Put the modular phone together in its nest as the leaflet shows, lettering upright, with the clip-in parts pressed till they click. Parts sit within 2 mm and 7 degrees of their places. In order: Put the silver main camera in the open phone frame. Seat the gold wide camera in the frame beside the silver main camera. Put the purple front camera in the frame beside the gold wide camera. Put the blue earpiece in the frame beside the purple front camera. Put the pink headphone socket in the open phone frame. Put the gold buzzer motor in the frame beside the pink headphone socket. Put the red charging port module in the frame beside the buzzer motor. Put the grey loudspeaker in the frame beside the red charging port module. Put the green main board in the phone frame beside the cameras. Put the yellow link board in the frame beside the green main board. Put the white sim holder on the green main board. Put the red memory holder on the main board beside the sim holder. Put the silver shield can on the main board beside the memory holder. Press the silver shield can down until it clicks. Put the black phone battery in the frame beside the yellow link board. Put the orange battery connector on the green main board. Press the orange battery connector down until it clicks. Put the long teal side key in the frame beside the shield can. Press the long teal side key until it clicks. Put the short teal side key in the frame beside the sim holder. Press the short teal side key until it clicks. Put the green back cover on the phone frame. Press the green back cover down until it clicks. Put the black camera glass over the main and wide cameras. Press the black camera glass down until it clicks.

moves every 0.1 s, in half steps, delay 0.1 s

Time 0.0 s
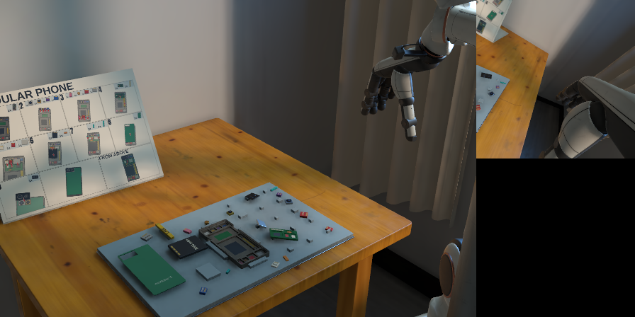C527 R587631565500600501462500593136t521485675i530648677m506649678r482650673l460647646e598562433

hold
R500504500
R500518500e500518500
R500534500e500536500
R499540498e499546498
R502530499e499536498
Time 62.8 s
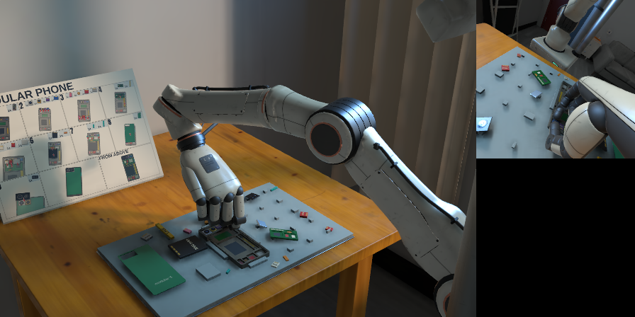C527 R492683536505600508555504417000t524551654i526579656m509564589r486561579l469559572e544605490

Rt500496501i499504501
Rt500496502
Ri499503501
Ri500503501
R502500499t500497502
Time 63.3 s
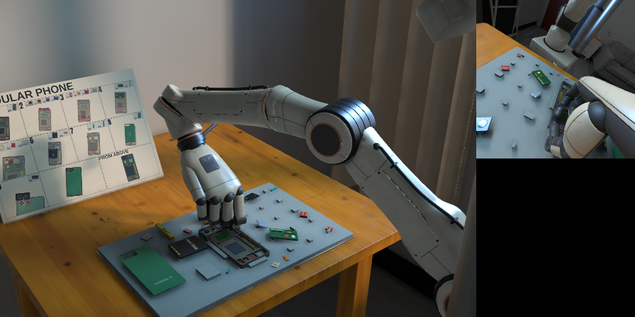C527 R492683536505600508555504417004t525549654i525583657m509564589r486561579l469559572e544605490

R502494499i501500500r501500500l499500500
R502486501t500496502i500499500
R504474501497500503500
R504466501492500507500t500502500i499500500m500498507r499500504l500500502
R504472501490500507500t500504499m500499508r499499506l502497507
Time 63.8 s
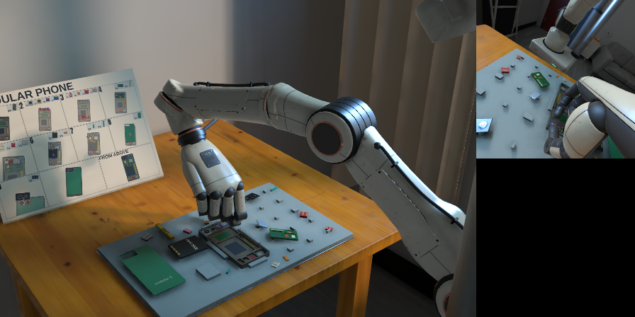C527 R492680537503600506555503417008t525545656i526583657m509564589r487561580l468559572e545605490

R502482501491500505500m500500508r500495507l501498505
R502492499495500504500m500500503r500497508l502498507
Rm499500503r500500505l501500504
Rm499500503r499501505l500501504
Rr500500503l500500502
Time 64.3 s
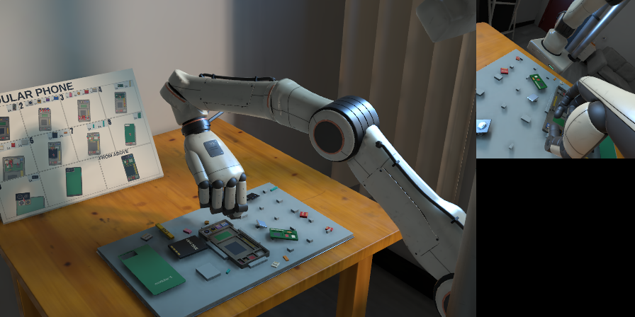C527 R492676536499600501555501417003t525549655i525584657m509563599r486558590l470556581e546605492

R502498499500498500500m500500503l500500502
R499498498500492500500m500500503r500499501
R497498497500484500500m500500503r500499501l501499501
R492498494502468499500m500500503l501499501
R487498491502452501500
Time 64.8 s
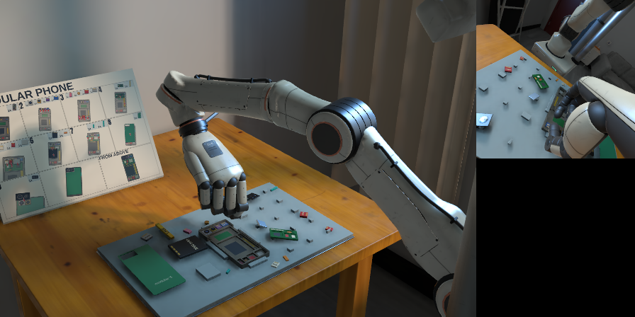C527 R491676536499600501563501422003t525549655i525585657m509562603r486557594l470556584e545605492

R484498488502440501500m500500502
R482498489502434501500
R480498489502430501500m500500501
R480498489503430503500
R480498487501428504500
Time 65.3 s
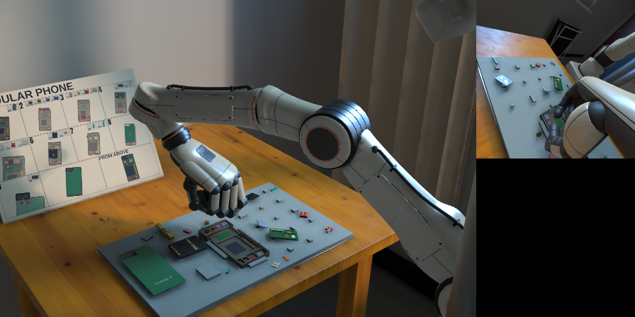C527 R485677534497600501596503472003t525549655i525585657m509562605r486557594l470556584e541603483

R480496489501430504500
R479496492501432504500
R478496490501432504500
R480498489501430504500
R480496489501432504500
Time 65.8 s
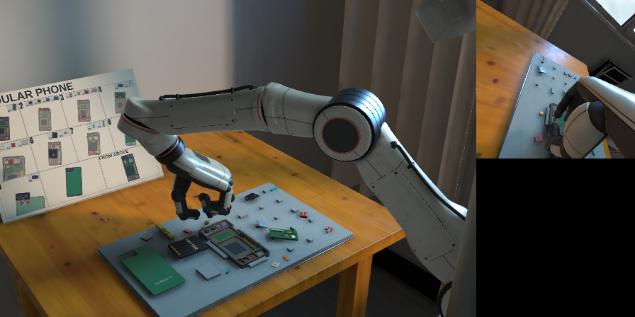C527 R479677531495600497592506538003t525549655i525585657m509562605r486557594l470556584e544594472

R481496491499438504500
R483496492499446504500
R490496495501462504500
R495496497501478504500
R499498498501490502500
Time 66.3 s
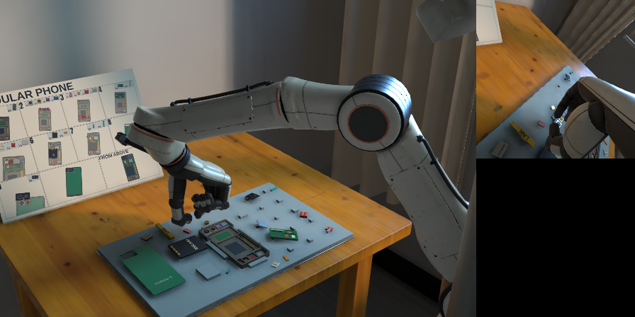C527 R474676529495600494564508576003t525549655i525585657m509562605r486557594l470556584e552586465

R501498498
R501498498501500502500
hold
hold
R495506506
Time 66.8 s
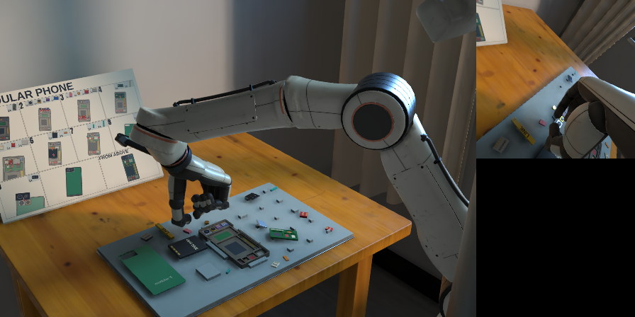C527 R474676529494600493562509578003t525549655i525585657m509562605r486557594l470556584e553585464

R491516511500498500500
R489530512500496500500
R490534509
R495528506
R500516500
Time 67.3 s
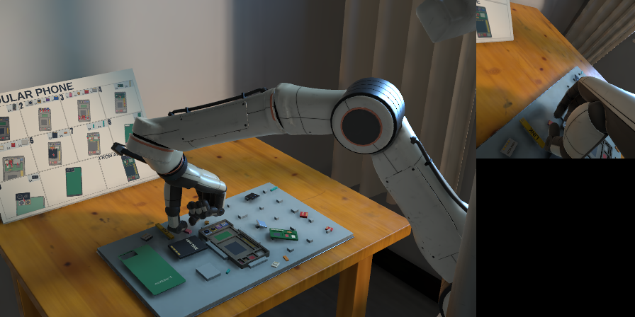C527 R471683532495600493560508579003t525549655i525585657m509562605r486557594l470556584e550588466

R502506499
R502502499
R502500499
hold
Rt500505500i501494500
hold
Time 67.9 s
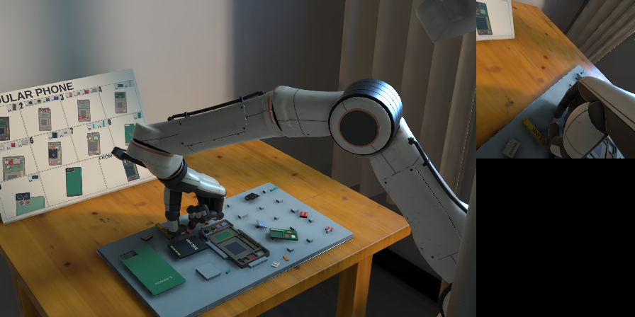C527 R471685532495600493560509579002t525549655i525584657m509562605r486557594l470556584e549588467

Ri501494500
Rt500503500i501494500
Rt500499499i500498499
Rt500502498i500497497m500500498r500500498l500500499
Rt500505497i500495496m500499495r500500496l501500496
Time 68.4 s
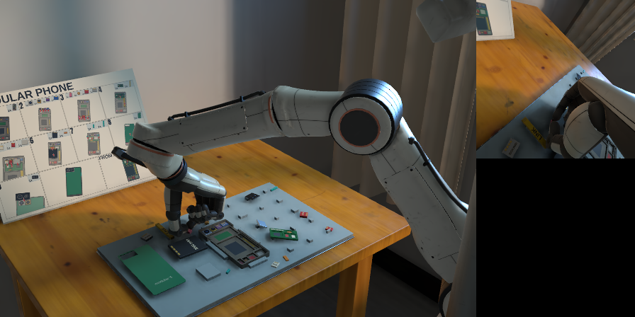C527 R471685532495600493560509579000t525553655i526578658m509562605r486557594l470556584e549588467

Ri501496497r500500496
Ri501495498m500500495r500500496l501501496
Rm500500495r500500496l501501496
Rr500500496
Rt501506497m500500496r500501496l500501497
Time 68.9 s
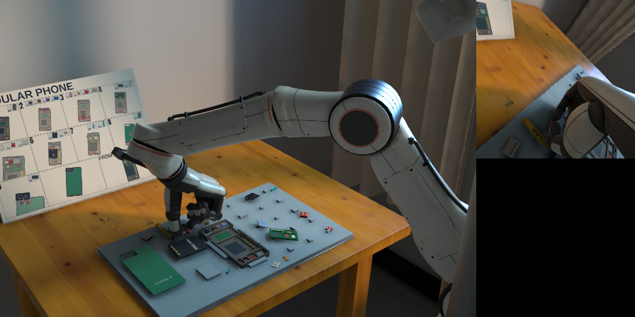C527 R471685532495600493560509579000t524553655i526578657m509561597r486557587l470557578e549588467

Rm500500496r500501496l500501497
R502494499
R502488499m500501496r499501496l500501497
R507480494
R513472486502504501500
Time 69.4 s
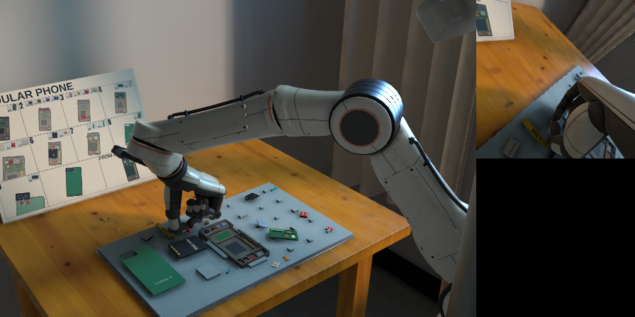C527 R471684532495600493560509579000t524553655i526578657m509562591r486558582l470558574e549588466

R526468474506508500500m500502498r500502499l500501499
R542472457513514500500
R557478440516518499500
R567484429518522499500i501495497r499502499
R570492425518524497500
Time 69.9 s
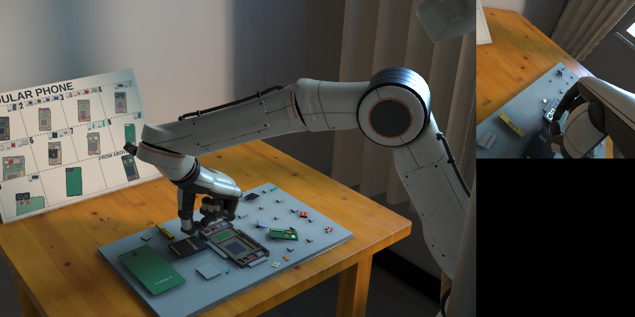C527 R481677521493600504569502572000t524553655i526578657m509564589r486560580l469559572e558581460

R572498425519526494500
R569500428519524494500
R559500437515520496500
R546500451511516495500
R532500468507510494500
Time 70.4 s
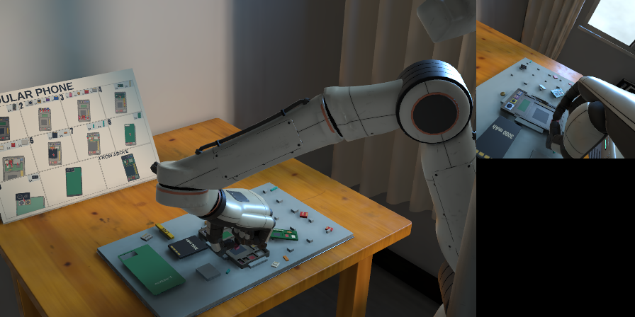C527 R498676503497597523582490556000t525553655i526578657m509564589r485561580l469560572e568576451

R520502482503506495500
hold
hold
R501498502498502499500
hold
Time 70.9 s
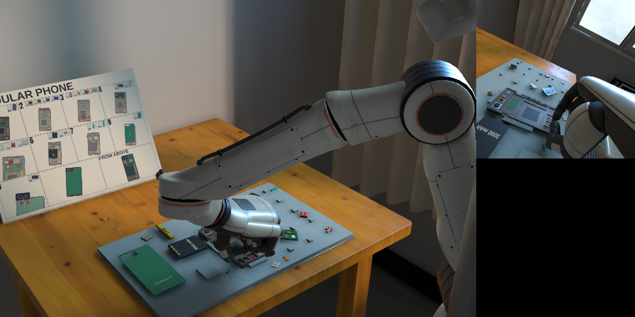C527 R502677500500597525584486552000t525553655i526578657m509564589r485561580l469560572e569575449

hold
R500506500504498505500
R499512502509498510500
R499520504510498512500
R499524504508498512500
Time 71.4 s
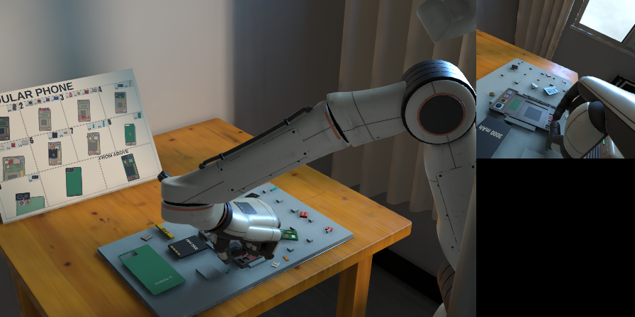C527 R501678501496596528584488552000t525553655i526578657m509564589r485561579l469560572e569575449

R499520504504498507500
R499512504
R501508504
hold
R502502499
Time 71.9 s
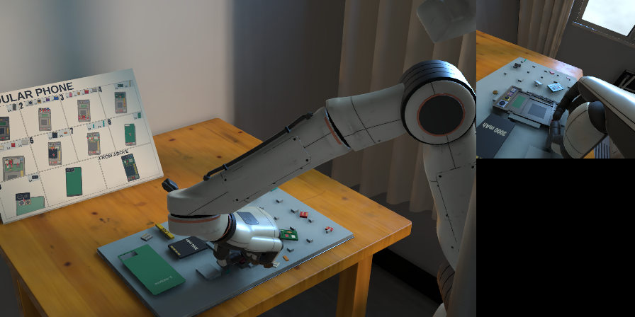C527 R500683502492595531584490553000t525553654i526579657m509564589r485561579l469560572e569575449

R503502495
R502500493
R502500493
R501500498492500494500
R501500502484500488500t501503499i501495497
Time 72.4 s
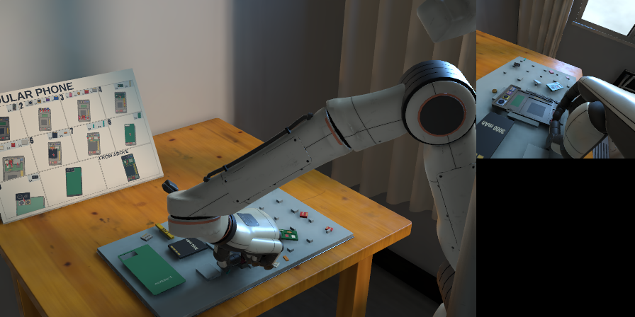C527 R500683501492595530584490553000t525553654i526579657m509564589r485561579l469560572e569575449

R499500504t500501499i500498499
Rt500499500i500501500
R502500501500500500500t500499500i500502500
Rt500498500i500503500
Rt500497500i500503500
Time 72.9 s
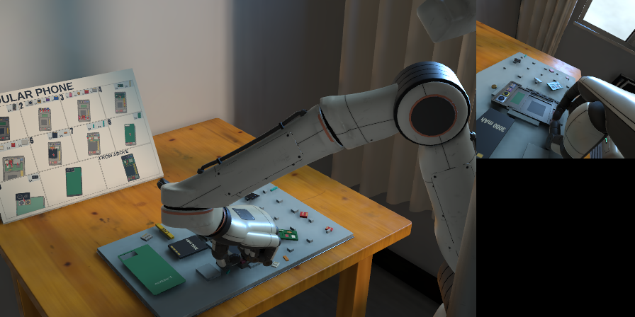C527 R500683501497597524584489554000t525553654i526580657m509564589r485561579l469560572e567576450

Rt500496501i500503500
Rt500496501
Rt500496501
Rt500496501r501500500l499500500
hold
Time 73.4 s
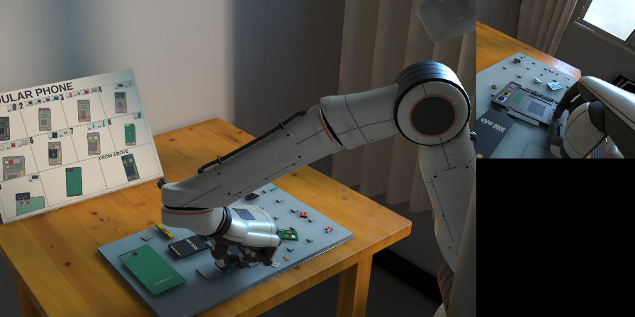C527 R500683501497597524584489554004t525549653i526584657m509564589r485561579l469560572e567576450

R500494500t500500501i499501500m500499504r501499502l500499502
R502484499498500499500t500502500m500499508r500495505l502496504
R505474496487500500500m500499508r499497508l503496506
R508470493475502499500m499500509r499499505l501500506
R510474493468502497500m500500504r500500504l501500505
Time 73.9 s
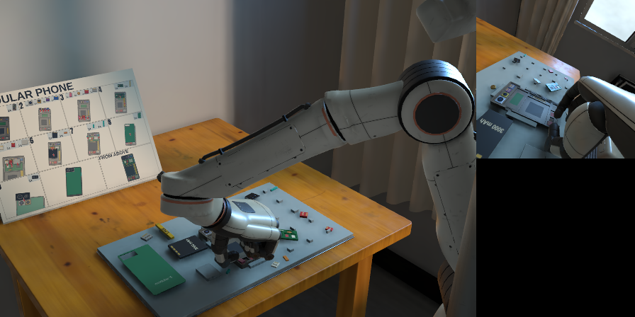C527 R501679500497598517584493554004t525549654i525585657m509563597r486557586l470555577e568575450

R508482493470500496500i500499499m500500503r500500503l501499504
R507490496483500499500m500500503r500500503l501498504
Rr500500503l500500503
Rm500500503r500500503
R502500499500500500500m500500503r500500503
